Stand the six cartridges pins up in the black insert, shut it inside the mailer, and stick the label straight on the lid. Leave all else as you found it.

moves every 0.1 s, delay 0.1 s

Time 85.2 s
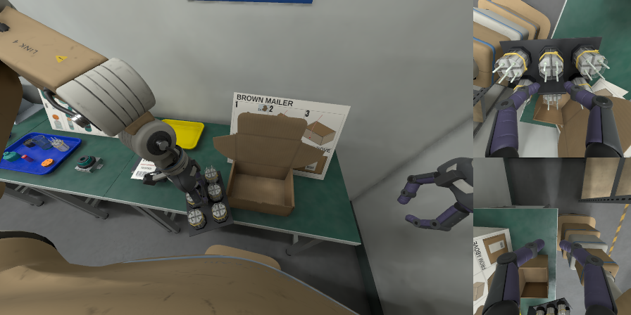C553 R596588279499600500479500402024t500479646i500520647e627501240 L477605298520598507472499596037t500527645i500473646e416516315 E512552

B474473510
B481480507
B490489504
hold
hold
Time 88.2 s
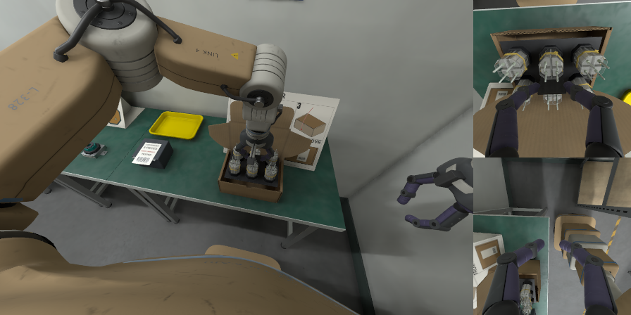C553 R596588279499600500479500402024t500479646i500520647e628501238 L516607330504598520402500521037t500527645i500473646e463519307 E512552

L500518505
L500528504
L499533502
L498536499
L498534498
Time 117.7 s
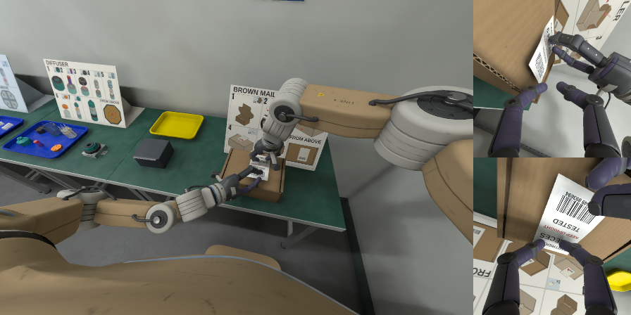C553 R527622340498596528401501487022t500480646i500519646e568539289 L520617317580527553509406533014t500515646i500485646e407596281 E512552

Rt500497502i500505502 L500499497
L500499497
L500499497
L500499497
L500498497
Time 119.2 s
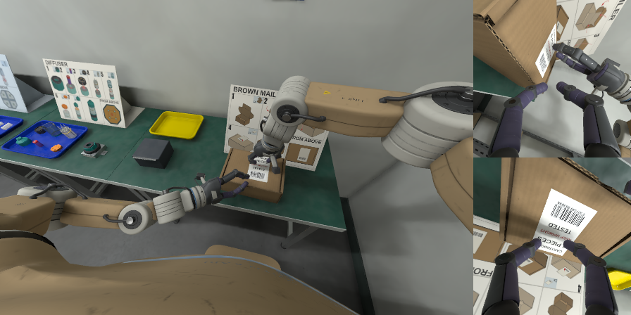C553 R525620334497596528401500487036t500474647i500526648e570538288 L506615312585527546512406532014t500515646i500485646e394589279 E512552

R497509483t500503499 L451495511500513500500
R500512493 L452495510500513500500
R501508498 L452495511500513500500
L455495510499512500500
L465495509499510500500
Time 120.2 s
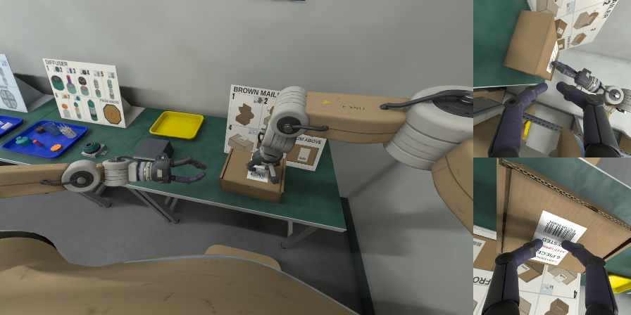C553 R524621327497596528401500487031t500476647i500524647e572537288 L472612319594527519521406527014t500515646i500485646e371559275 E512552

R494496476e497489499
R494503476t500501499e494493500
R497508485e496499499
R500511493 Le501501503
R501509498
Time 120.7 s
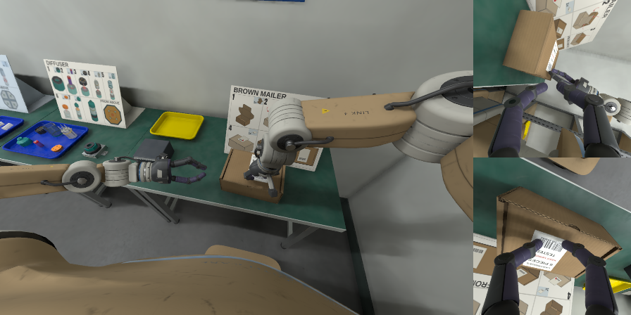C553 R522622319497596528401500487030t500477645i500524647e571534288 L473612319594527519521406528014t500515646i500485646e371558275 E512552

R501503499t500499501
hold
R501501499t500497501i500502500
R503492499t500496501 L501499499
R508481499500500502500
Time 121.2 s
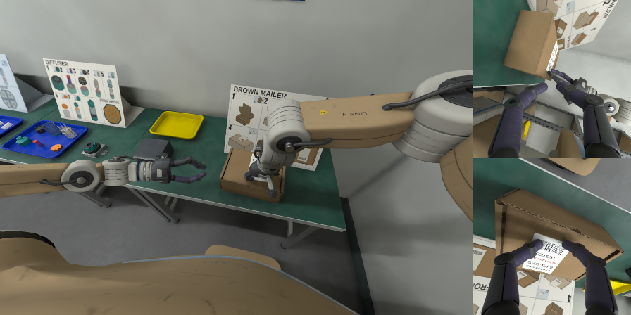C553 R522622319497596527401501487033t500475646i500525647e571534288 L473612319595527519521406527014t500515646i500485646e371558275 E512552

R520473500501500503500
R533471501501500505500t500501500
R543473502502500506500t500501500
R548474501502500506500
R547475501501500506500
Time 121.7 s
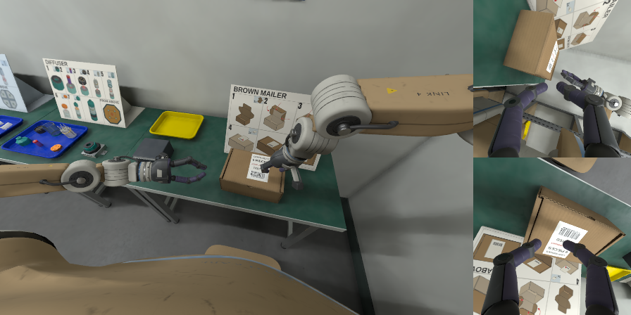C553 R538609320489595530401493487035t500474646i500526647e594527284 L473612319595527519521406527014t500515646i500485646e371558275 E512552

R545476501501500506500
R535480501501500505500
R525486500
R513492500500500501500
hold
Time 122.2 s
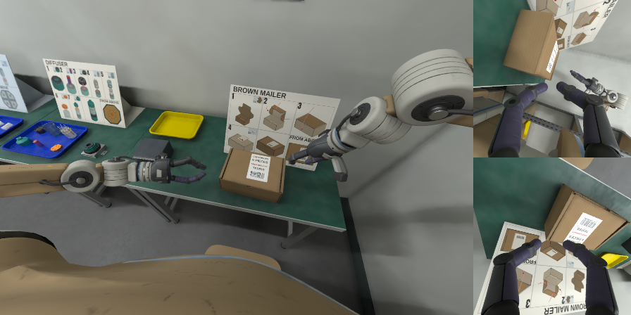C553 R553601321482593531402486487035t500474646i500526647e611525275 L472612319594527519521406527014t500515646i500485646e370558275 E512552

hold
R501499499
hold
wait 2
L502499499
hold
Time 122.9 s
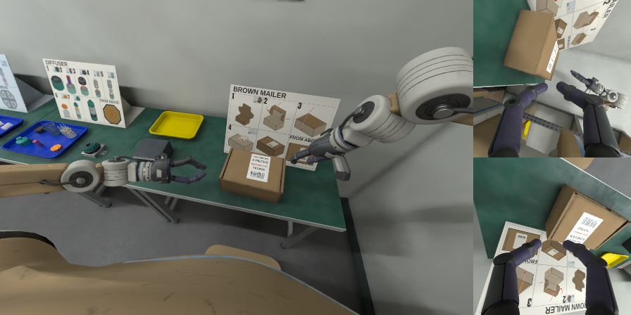C553 R554601321482593531402486487035t500474646i500526647e612525274 L472612319595527519521406527014t500515646i500485646e370558275 E512552

hold
hold
hold
hold
hold
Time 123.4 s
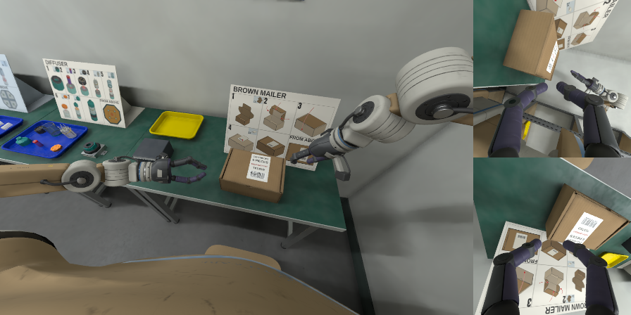C553 R554601321482593531402486487035t500474646i500526647e612525274 L473612319595527519521406527014t500515646i500485646e371559276 E512552

hold
hold
hold
hold
hold
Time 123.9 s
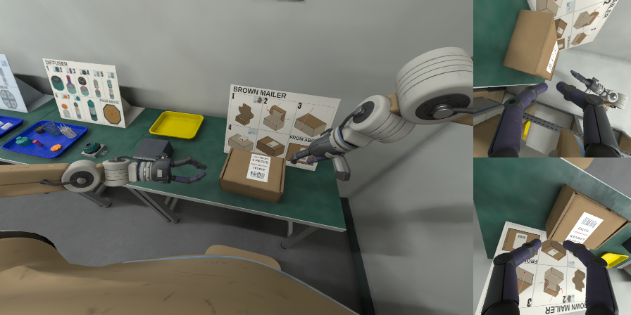C553 R554601321482593531402486487035t500474646i500526647e612525274 L473612319594527519521406527014t500515646i500485646e371559276 E512552

done
